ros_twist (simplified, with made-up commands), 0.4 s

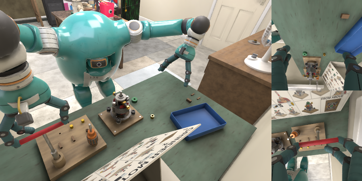R 554 -314 201, -2 1 -100, 0 -100 -1, 74, tips 0 -50 145, 12 56 146, -12 26 145. L 470 225 131, 5 -42 -91, 99 11 0, 126, tips 0 75 145, 12 -74 147, -12 -74 147. Base. Camera 854 -263 526, -62 45 -65, 54 84 7

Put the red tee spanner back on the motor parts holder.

right_twist: {linear: {x: 0.000, y: 0.000, z: -0.052}, angular: {x: 0.00, y: 0.00, z: 0.00}}
right_gripper: {position: 0.059}
right_thumb: {thumb_x: 0.000, thumb_y: 0.000, thumb_z: 0.000}
right_index: {index_x: 0.000, index_y: 0.000, index_z: 0.000}
right_middle: {middle_x: 0.000, middle_y: 0.000, middle_z: 0.000}
left_twist: {linear: {x: 0.000, y: 0.000, z: 0.000}, angular: {x: 0.00, y: 0.00, z: 0.00}}
left_gripper: {position: 0.126}
left_thumb: {thumb_x: 0.000, thumb_y: 0.000, thumb_z: 0.000}
left_index: {index_x: 0.000, index_y: 0.000, index_z: 0.000}
left_middle: {middle_x: 0.000, middle_y: 0.000, middle_z: 0.000}
cmd_vel: {linear: {x: 0.000, y: 0.000}, angular: {z: 0.000}}
